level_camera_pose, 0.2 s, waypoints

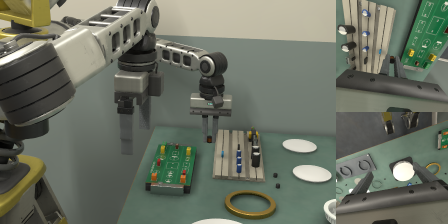R -49 341 850, 0 100 0, 20 0 98, 110. L 126 542 1334, 1 100 0, -99 1 12, 13. Base. Camera 1411, 1 33 94, 100 -2 0
R488585462500600500520500598110 L531636583501600500401501512013 B500500500

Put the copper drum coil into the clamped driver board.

L521636574500600500401500512000
